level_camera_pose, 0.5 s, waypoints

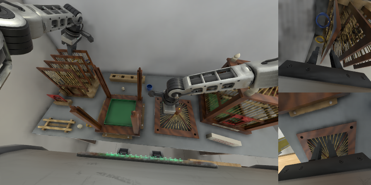R 136 484 214, 0 100 0, 9 0 100, 20. L -407 318 528, -53 85 3, -9 -2 -100, 36. Base. Head 4 55. Camera 549, 0 82 58, 100 0 0
R534621304500600500509500600020 L398579382447585503491498400036 B500500500 E500500

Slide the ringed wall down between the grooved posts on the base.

L398579382447585503491498400000
